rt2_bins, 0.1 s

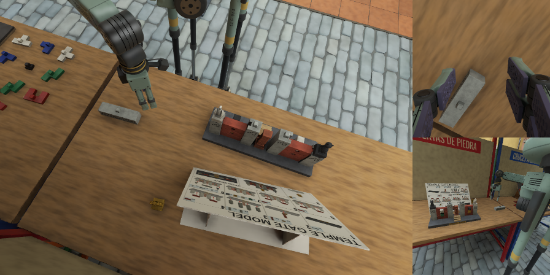R 594 -5 161, 0 1 -100, 81 59 0, 57. Base. Camera 891 274 761, -36 -8 -93, -34 94 5

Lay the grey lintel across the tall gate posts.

0 133 110 116 128 128 108 128 128 128 128
